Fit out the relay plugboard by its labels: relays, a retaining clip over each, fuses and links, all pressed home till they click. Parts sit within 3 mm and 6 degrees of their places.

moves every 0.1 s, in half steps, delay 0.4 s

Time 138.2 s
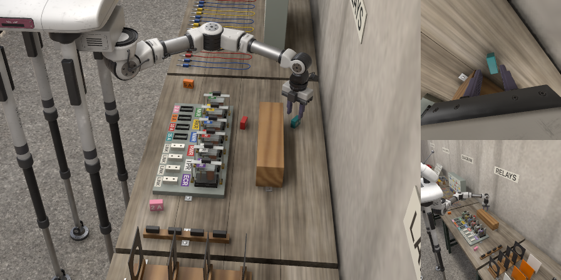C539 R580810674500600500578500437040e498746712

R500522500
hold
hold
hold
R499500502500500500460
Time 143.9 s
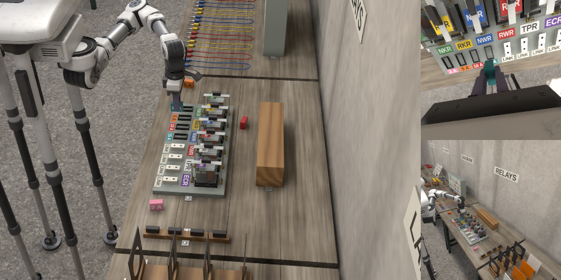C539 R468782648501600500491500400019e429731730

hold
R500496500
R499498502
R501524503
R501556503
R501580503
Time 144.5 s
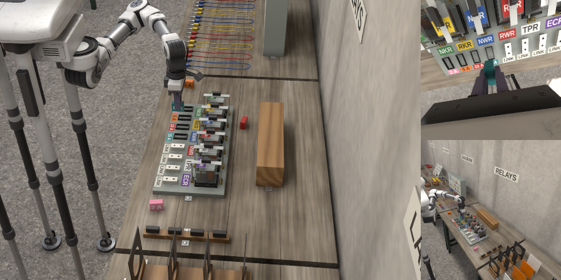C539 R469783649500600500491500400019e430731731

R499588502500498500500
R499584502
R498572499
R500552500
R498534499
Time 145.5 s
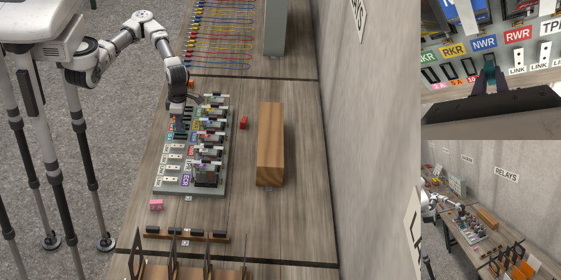C539 R469808650500600500492500400019e431743732

hold
hold
hold
R502500501
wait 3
R503510499
R505520499500502500500
R504524498
R503520499
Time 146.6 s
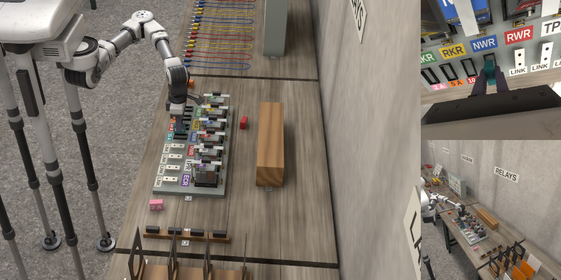C539 R469808650500600500492500400019e431743732

R500522500
R500526500
R500530500
R500534500
R500528500
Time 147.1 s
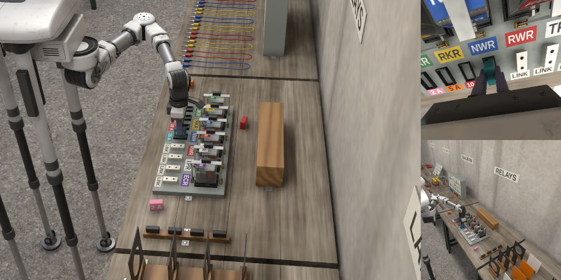C539 R470813650500600500491500400019e432745731

R500526500
R500512500
R500500500
R500496500
hold
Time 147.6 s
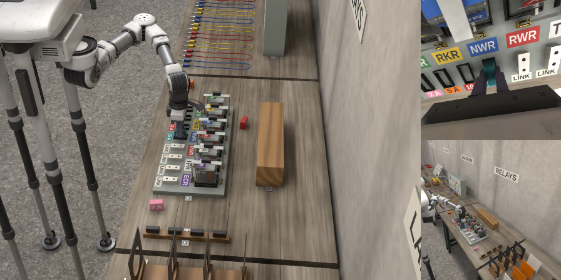C539 R470815650501600501491501400019e432746731

hold
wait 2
R500496500499500502515
R500498500
hold
hold
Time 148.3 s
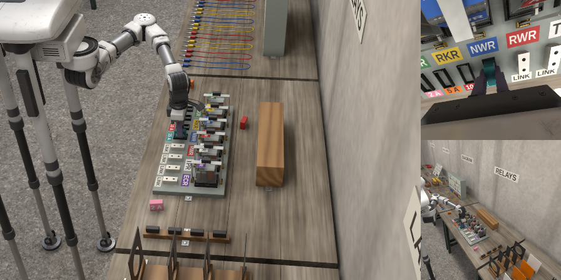C539 R470815650501600500491500400019e432746731

hold
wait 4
R500482500
R499462497
R498440485
R494434466500498500506
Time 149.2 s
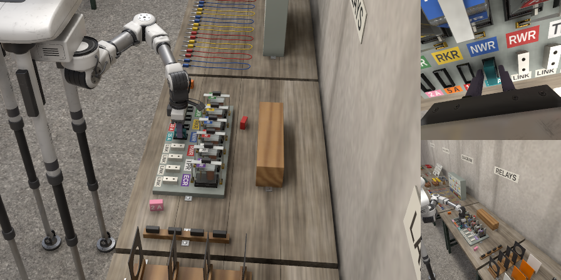C539 R470814650500600500491500400034e432746731

R488448435500496500500
R484474406500496500500
R481492388502496501500
R481496384502494501500
R478496384500494500500e589498402
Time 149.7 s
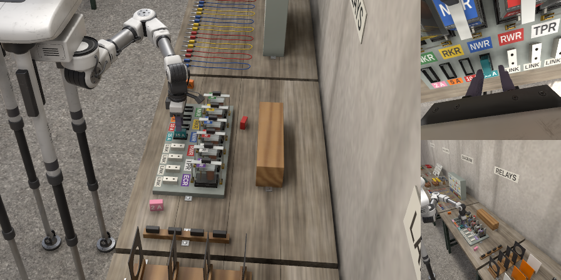C539 R469803645500600500492500400034e434740730

R478498384499494502500
R480498385499494502500
R480498385500494500500
R480498385
R480498385498496499500
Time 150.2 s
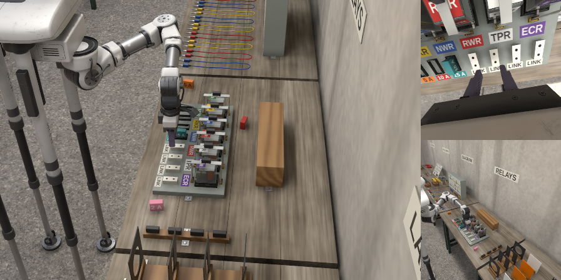C539 R464800618500600501496501400040e456736710

R480496385498494499500
R480496385500494500500
R480500385500494500500
R481508391
R486532415498496499500
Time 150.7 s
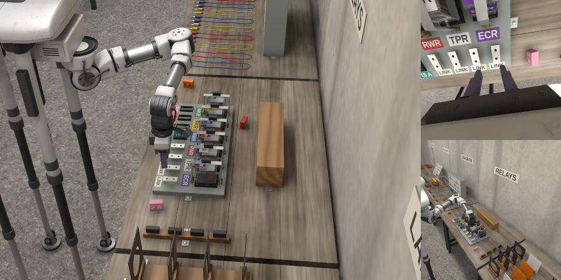C539 R459800589500600500501500400040e471736681

R491552445
R497554475
R500540493
R500522500
hold
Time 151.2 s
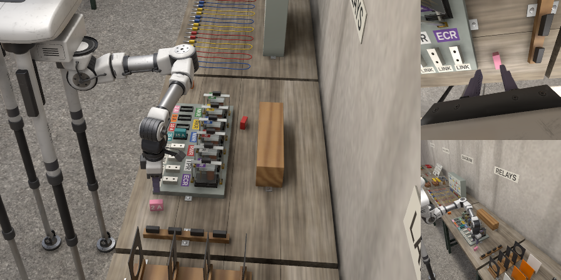C539 R455803563500600501505501400040e476736652

hold
R500500500
hold
hold
R496510495500496500500
R493522491500494500500
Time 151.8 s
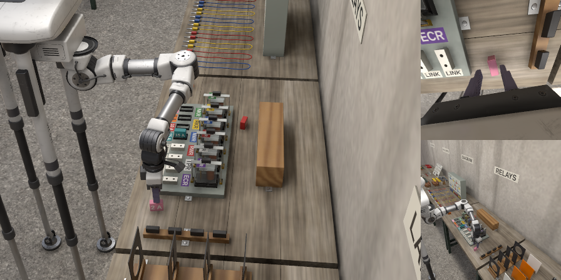C539 R455810561500600500505500400040e476741649

R493532491
R498534496
R498528499
R499520502
R500510500
hold
R500502500
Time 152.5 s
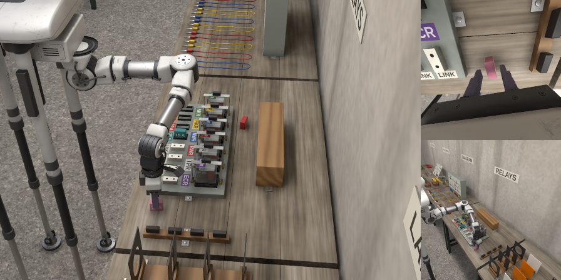C539 R454814560500600500508500400040e476743647

R498500499500500500460
R500500500
R500500500
hold
hold
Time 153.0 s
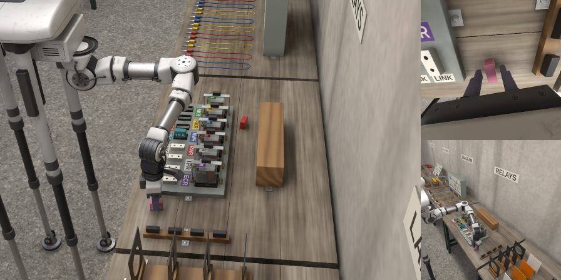C539 R454818560500600500508500400040e476745646

hold
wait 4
R501482503
R502464513
R506450536
R510448564500502500500
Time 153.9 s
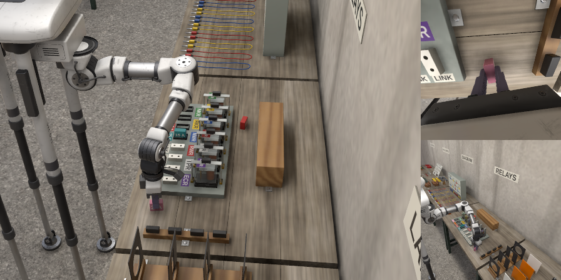C539 R454818560500600500508500400019e476745646

R516454591500504500500
R516462605e490484618
R517474615501504503500e481492621
R518482618501504503500
R517488620502504501500
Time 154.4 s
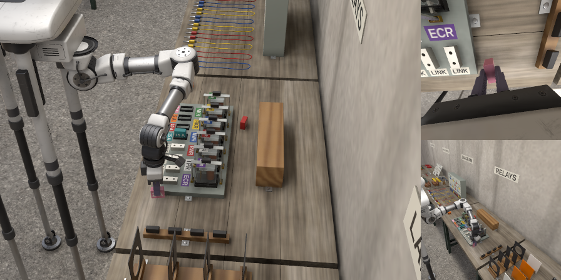C539 R455809569501600500507500400019e476740654

R517490620501504498500
R518490618500504500500
R520490619500504500500
R520492619500504500500
R518492618500504500500
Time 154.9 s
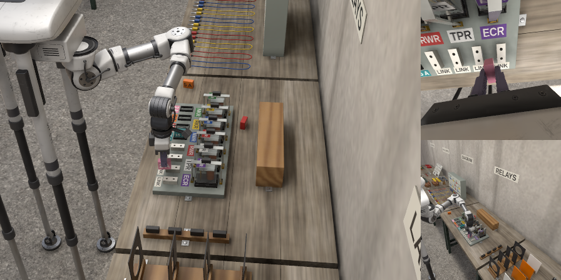C539 R459803598500600500504500400019e470737685

R518490618502504501500
R517490620502504501500
R519494621501504498500e392508583
R520496619501504498500e389512576
R520498619501504498500e394516560
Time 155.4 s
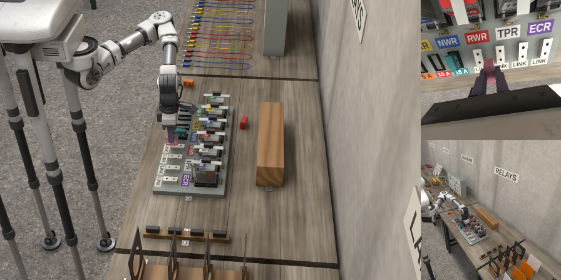C539 R464801628500600499500499400019e451736715

R520498619500504500500e396510550
R520500619500504500500e402508539
R519500621502506501500e409508532
R519500621
R517504615501504498500
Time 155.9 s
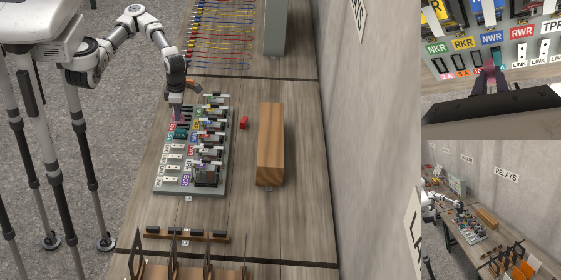C539 R468800658500600500496500400019e424738735

R514520597501504498500
R511536572
R509542540
R504538516
R501522503
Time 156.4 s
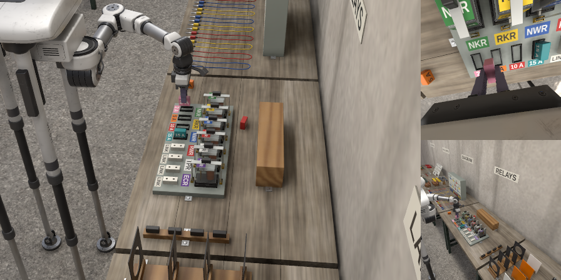C539 R472800687500600499493499400019e402740742

R500508500
hold
hold
hold
R498506499501500503500
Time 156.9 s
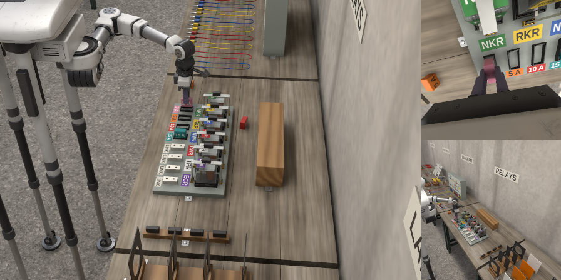C539 R473808695500600500492500400019e397745743

R496514500502500504500
R497518498
R498518499
R500522500
R498528499
R498532499
R498536499
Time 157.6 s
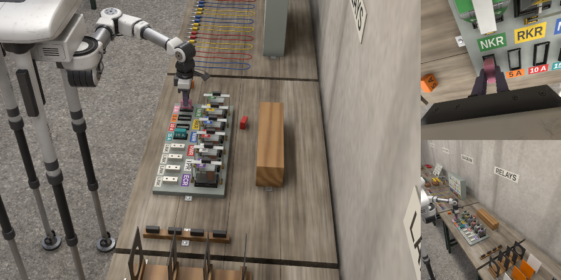C539 R473811695498600501492501400019e398745743

R498530499
R498528499
R498516499
R498504499
R498500499
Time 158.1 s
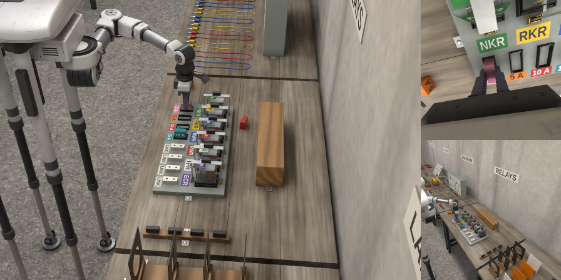C539 R473813695499600501492501400019e398747743

hold
hold
hold
hold
R500498500
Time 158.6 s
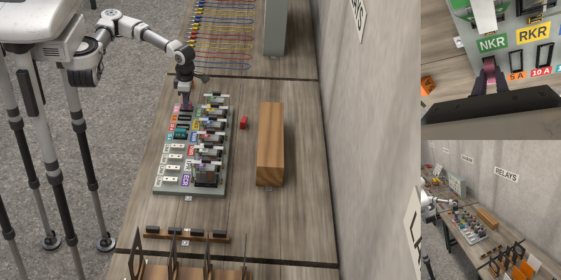C539 R473813695499600501492501400019e397746743

R500496500
hold
hold
hold
R498498499499500502515
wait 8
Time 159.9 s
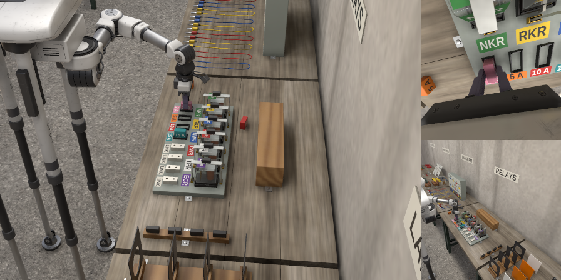C539 R472813695499600501492501400033e398746743

R500486507500494500500
R501472517500488500530
R500464531501478498500
R500470539502472501500
R499478548502466501500
R500488551500462500500e470500503
R499494553501460498500
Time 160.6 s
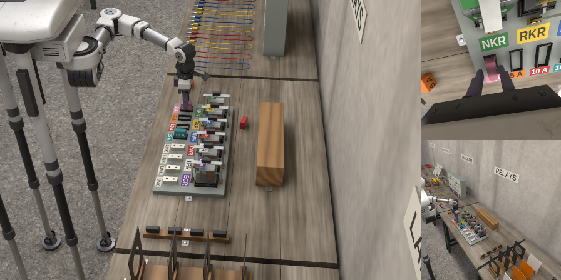C539 R473811696498600501495501400034e397745743

R499496553501460498500
R499496553500460500500
R500498554500460500500
R500498554500462500500
R499498553501462498500
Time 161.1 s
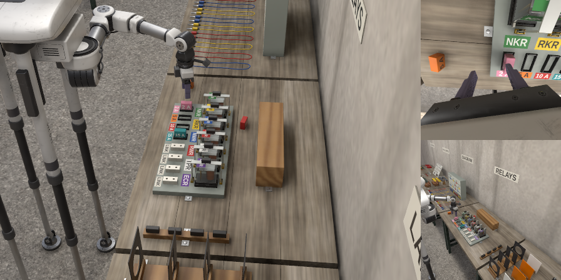C539 R472806707499600501524501403064e390743744

R499498553501460498500
R499498553500460500500
R500498554500460500500
R500498554500460500500
R499500553500460500500
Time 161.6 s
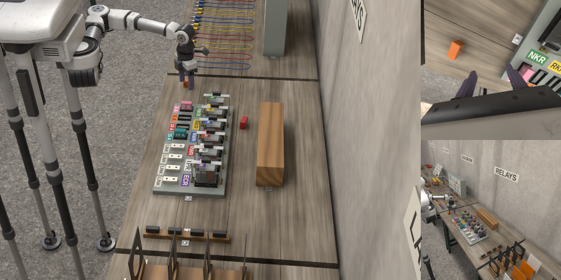C539 R472805721499600500555501417064e385742744

R499502553500462500500
R500510547500466500500
R500518539500470500500
R500528528500478500500
R499528518501488498500
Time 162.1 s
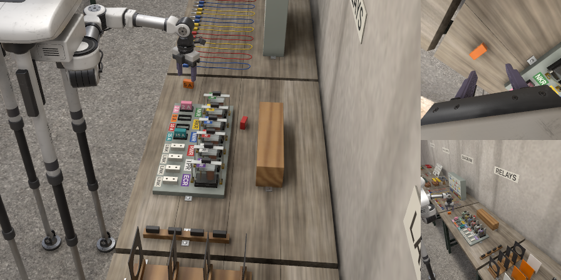C539 R472804734499600500581500441064e382742744

R500520507
R499508502500498500500
hold
hold
hold
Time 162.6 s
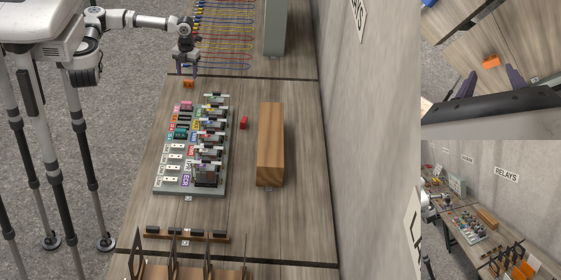C539 R471809743500600500592500461064e381744744

R504510500500486500500
R508522502500472500500
R508534502500476500500
R503534502
R500528500
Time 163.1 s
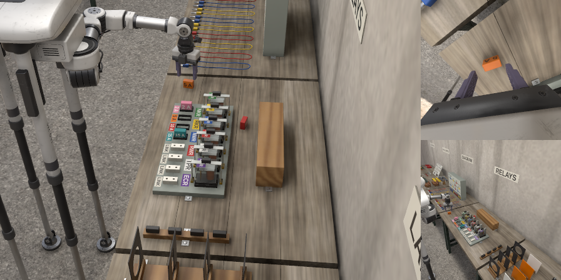C539 R471810743500600500592500462064e381745744

R500520500
R500512500
hold
hold
R500498500500500500469
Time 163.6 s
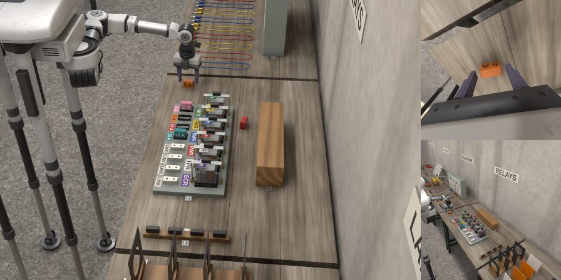C539 R472817743500600500597500474064e382748744

R500500500
hold
hold
hold
hold
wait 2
